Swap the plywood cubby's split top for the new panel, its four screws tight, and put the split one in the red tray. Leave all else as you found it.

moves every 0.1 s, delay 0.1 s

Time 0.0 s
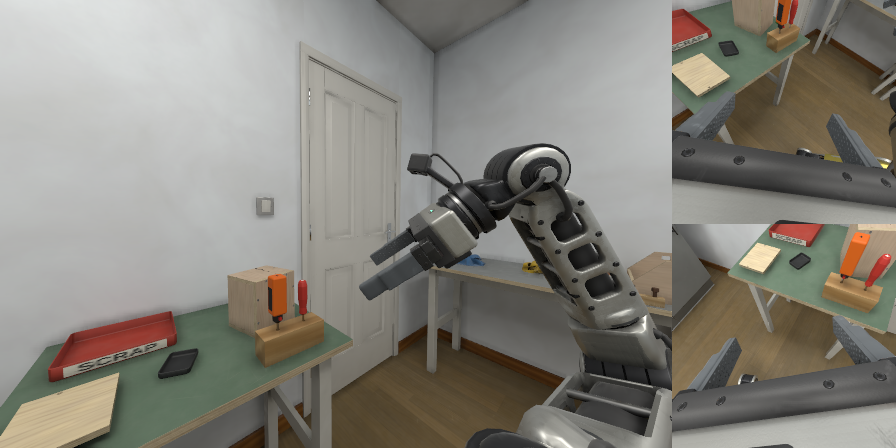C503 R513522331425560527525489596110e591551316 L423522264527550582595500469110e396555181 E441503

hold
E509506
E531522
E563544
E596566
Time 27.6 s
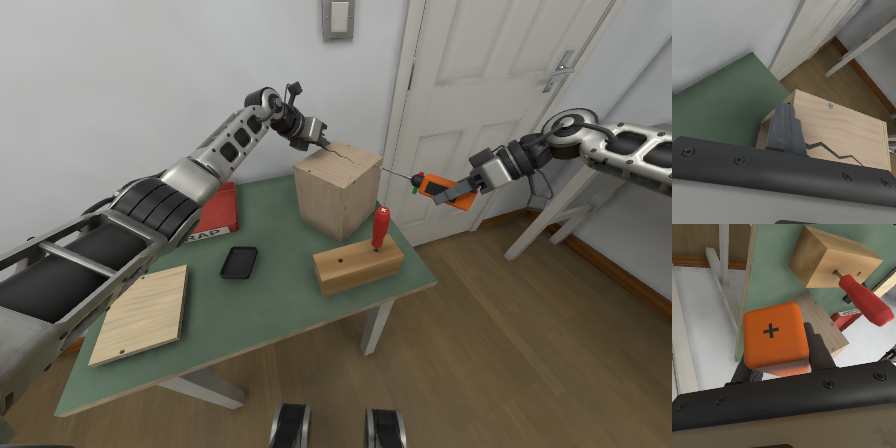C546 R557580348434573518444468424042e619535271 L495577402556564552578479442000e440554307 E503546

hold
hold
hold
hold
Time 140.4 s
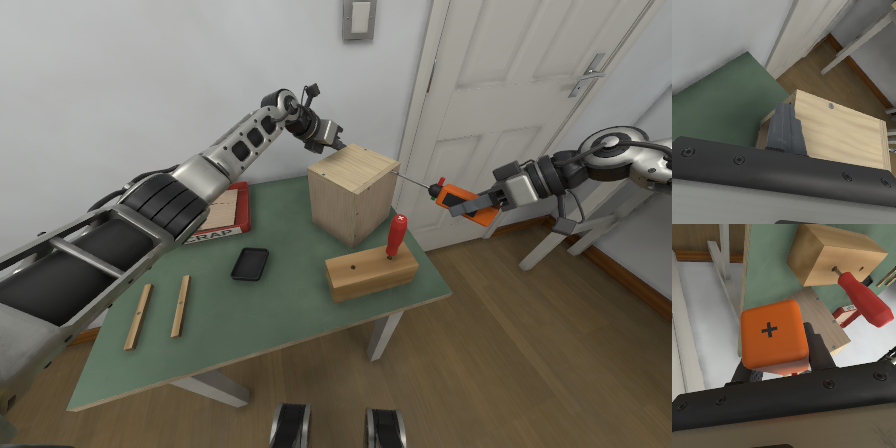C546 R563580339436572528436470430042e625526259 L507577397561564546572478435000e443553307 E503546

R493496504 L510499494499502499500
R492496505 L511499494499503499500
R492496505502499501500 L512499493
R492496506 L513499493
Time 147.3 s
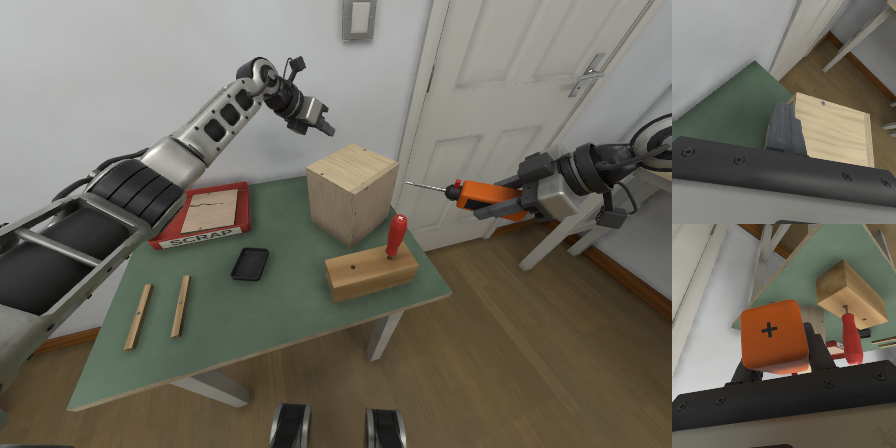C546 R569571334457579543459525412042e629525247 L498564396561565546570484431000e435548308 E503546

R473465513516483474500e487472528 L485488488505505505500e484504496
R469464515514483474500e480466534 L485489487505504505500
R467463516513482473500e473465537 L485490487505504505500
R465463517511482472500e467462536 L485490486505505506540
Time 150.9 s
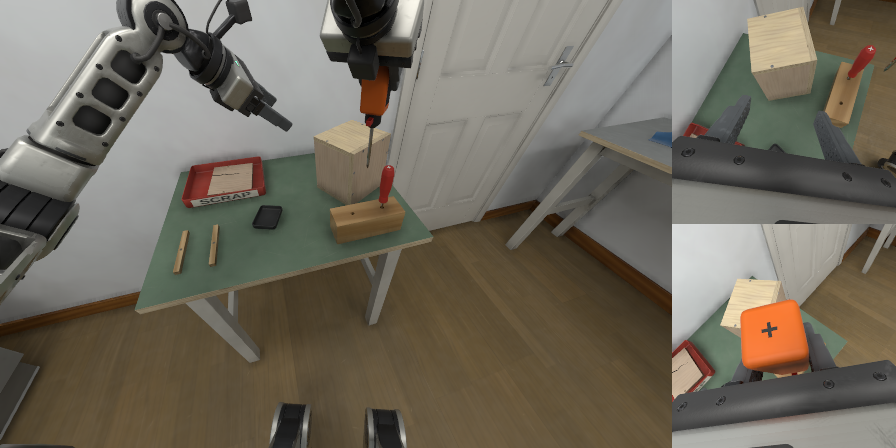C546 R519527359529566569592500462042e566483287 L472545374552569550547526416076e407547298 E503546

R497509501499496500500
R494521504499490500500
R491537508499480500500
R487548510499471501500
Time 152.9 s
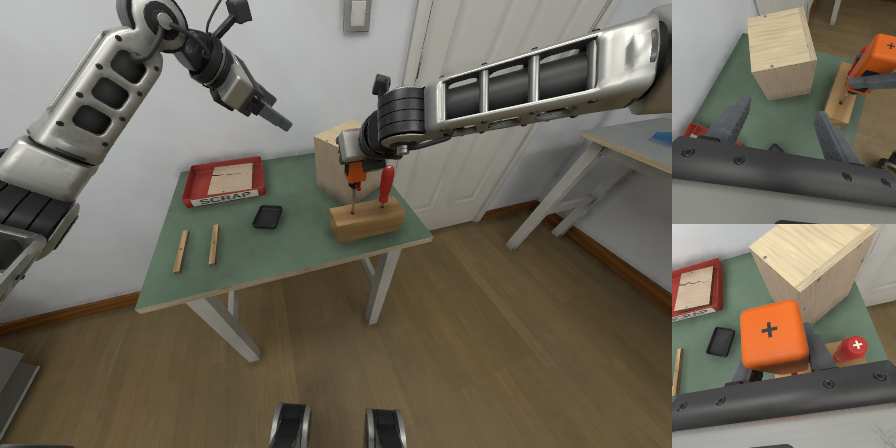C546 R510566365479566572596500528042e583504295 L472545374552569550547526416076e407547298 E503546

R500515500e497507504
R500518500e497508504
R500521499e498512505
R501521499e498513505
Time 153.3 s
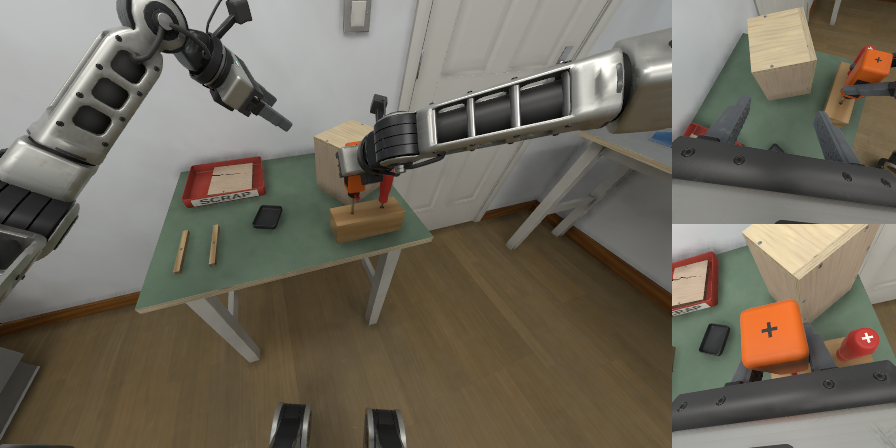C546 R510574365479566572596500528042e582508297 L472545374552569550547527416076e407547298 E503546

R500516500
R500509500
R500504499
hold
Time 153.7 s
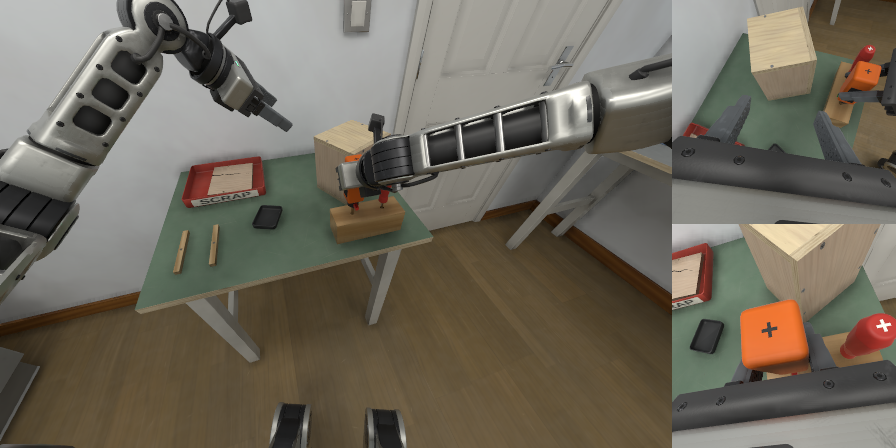C546 R510580365478566572596500528042e582513298 L472545374552569550547526416076e407547298 E503546

hold
hold
R500500500500500500534
hold
hold
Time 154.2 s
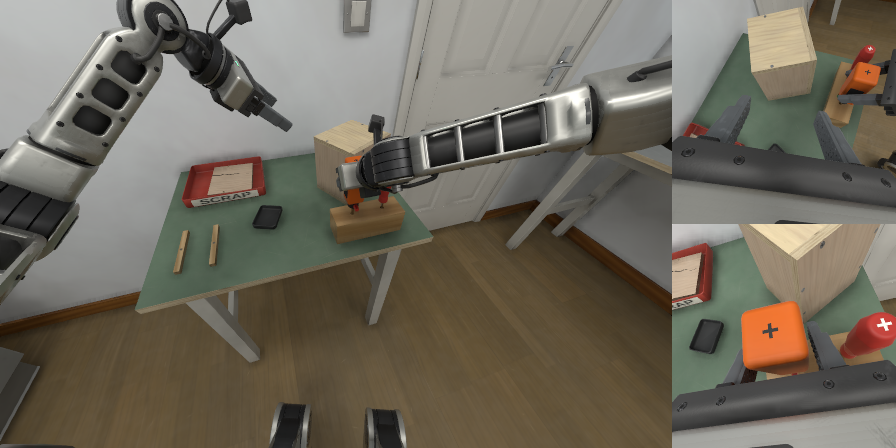C546 R510580365478566572596501528069e582513298 L472545374552569550547527416076e407547298 E503546

hold
R501498497
R503493491
R506485483
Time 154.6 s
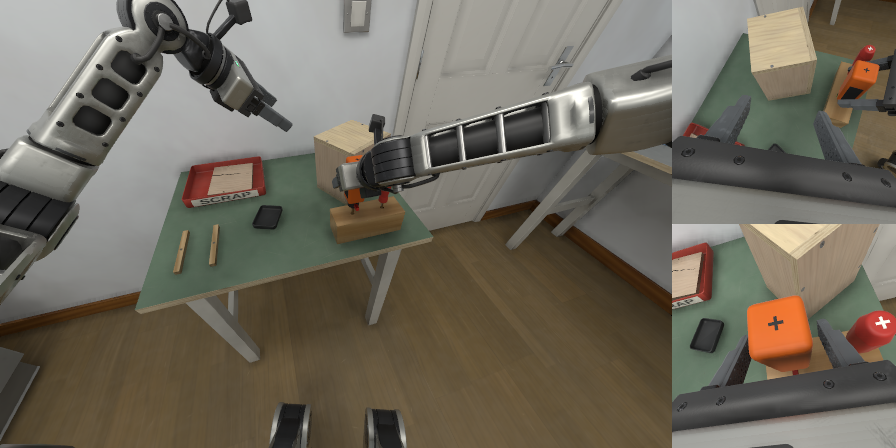C546 R510579364478566572596500528076e582513298 L472545374552569550547527416076e407547298 E503546

R508476474
R509471468e517476483
R510470467e516475481
R509474472
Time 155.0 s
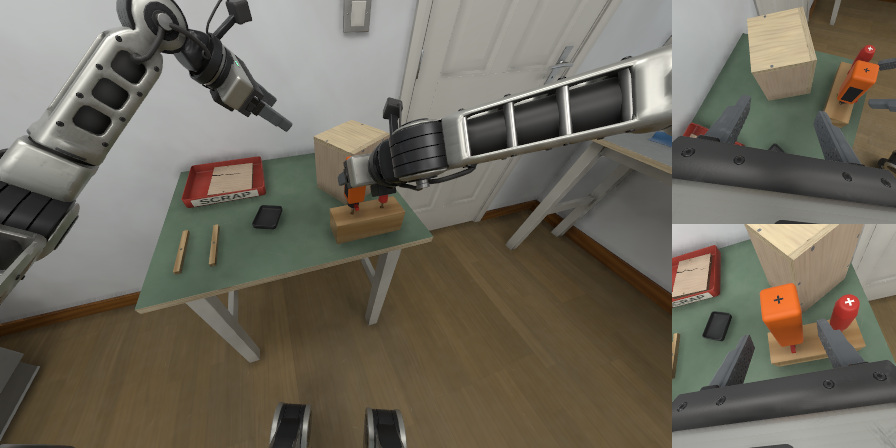C546 R514568352478565572596501528076e588506293 L472545374552569550547527416076e407546298 E503546

R506482480
R503490488
hold
hold
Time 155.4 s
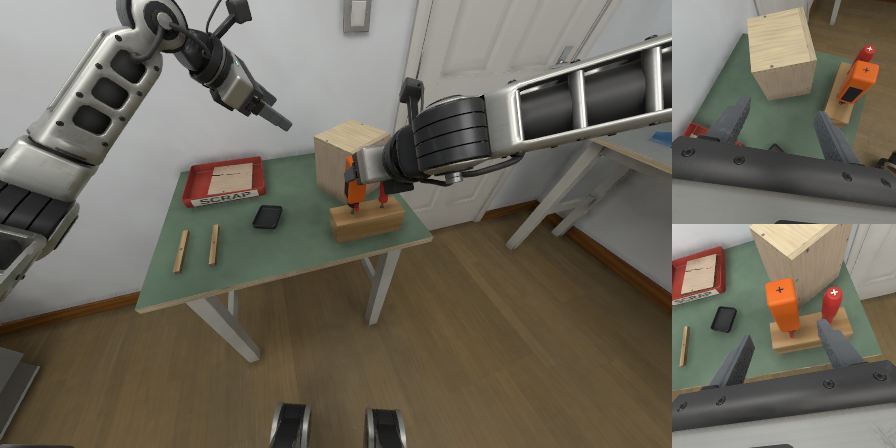C546 R516561344478566572596501528076e594500287 L472545374552569550547527416076e407547298 E503546

hold
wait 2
R500500501
hold
hold
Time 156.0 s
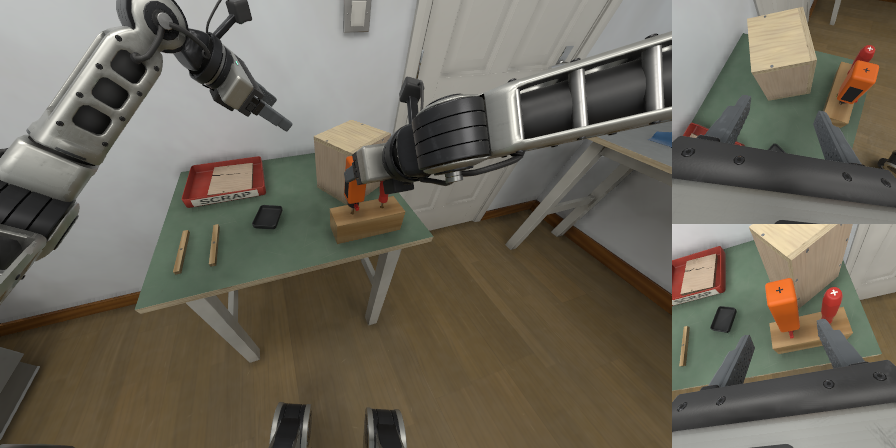C546 R516561344478566572596501528076e594500287 L472545374552569551547527416076e407547298 E503546

hold
hold
hold
hold
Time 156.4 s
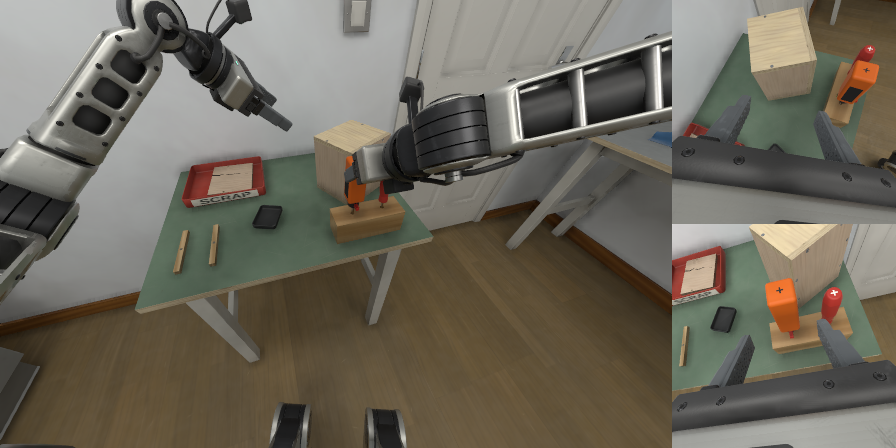C546 R516561344478566572596501528076e594500287 L472545374552569551547527416076e407547298 E503546

hold
hold
hold
hold
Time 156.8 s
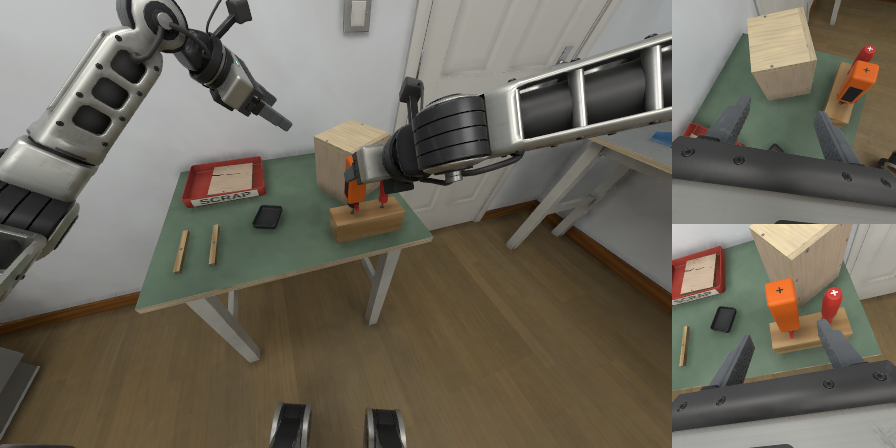C546 R516561344478566572596501528076e594500287 L472545374552569551547527416076e407547298 E503546

done
